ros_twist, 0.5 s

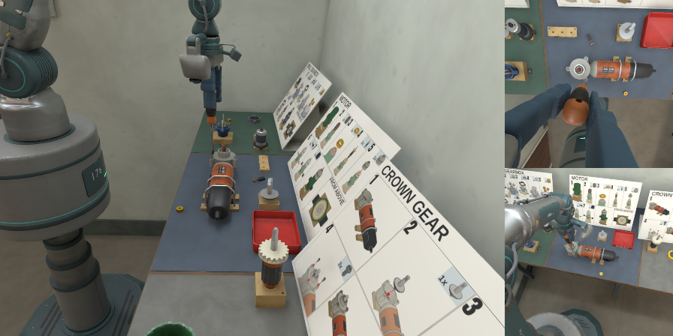R 514 3 250, 2 2 -100, -28 -96 -2, 31. Base. Camera 586 -845 513, 6 87 -48, 100 -4 4

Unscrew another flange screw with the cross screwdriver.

twist: {linear: {x: -0.035, y: 0.040, z: 0.005}, angular: {x: 0.02, y: 0.03, z: -1.98}}
gripper: {position: 0.001}
cmd_vel: {linear: {x: 0.000, y: 0.000}, angular: {z: 0.000}}
